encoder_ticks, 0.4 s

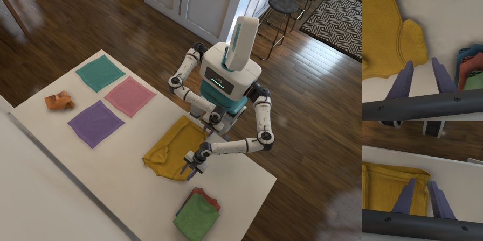R joints 88 -11 -88 89 -94 95 -85, 330 127 846, 4 -3 -100, -7 100 -4, 34. L joints 101 37 -109 84 -99 60 -123, 638 213 850, 43 -3 -90, -7 99 -7, 42. Torso joints 278. Base. Camera 970 332 2128, -40 -26 -88, -67 73 9
3049,1924,1048,3057,982,3126,1085,34,3192,2471,802,3007,922,2726,645,42,278,0,0,2048

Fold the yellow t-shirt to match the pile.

3030,1920,1023,3056,959,3104,1089,33,3178,2459,777,2990,916,2692,650,43,277,0,0,2048
